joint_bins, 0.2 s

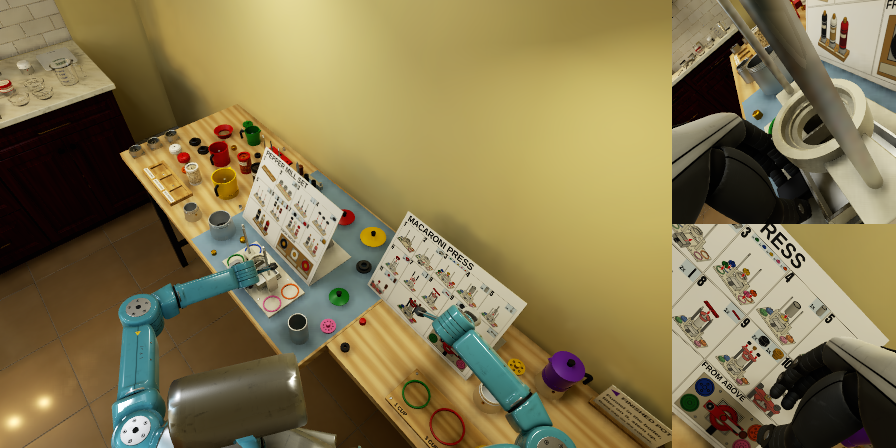R joints 124 75 -101 120 65 -93 81, 484 -405 178, 0 0 -100, 77 -64 0, 27, tips 15 26 125, 24 68 126, 6 68 126. L joints 95 34 -95 85 48 -86 108, 636 252 34, 9 -5 -99, -63 -77 -1, 23, tips 16 -27 125, 24 -65 126, 6 -65 125. Torso joints 253. Base. Camera -84 -180 1199, 65 12 -75, 17 -99 0

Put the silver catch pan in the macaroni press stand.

128 128 128 128 128 128 128 72 128 128 128 128 128 128 128 128 128 135 129 133 131 133 120 123 63 128 129 128 128 127 128 128 126 128 128 128 128 128
